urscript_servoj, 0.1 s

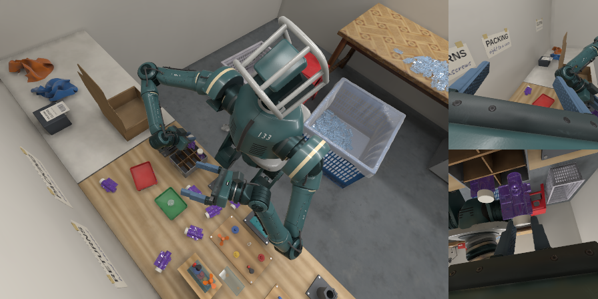R joints 73 62 -93 123 -62 103 64, 198 -240 152, -76 1 -65, -1 -100 -1, 26. L joints 44 29 -24 137 -118 59 -7, 401 12 433, 47 -88 -7, -84 -42 -34, 110. Torso joints 420. Base. Camera 576 217 1098, -41 -28 -87, -71 70 11
servoj([1.2745, 1.0889, -1.6232, 2.1504, -1.0879, 1.7906, 1.1103]) # right
rq_move(194) # right
servoj([0.7699, 0.5127, -0.4210, 2.3903, -2.0656, 1.0233, -0.1166]) # left
rq_move(0) # left
set_torso([0.420])
set_base([0.000, 0.000, 0.0000])

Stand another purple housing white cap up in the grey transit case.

servoj([1.2493, 1.0697, -1.6386, 2.1190, -1.0535, 1.8108, 1.0984]) # right
rq_move(255) # right
set_base([0.000, 0.000, 0.0001])
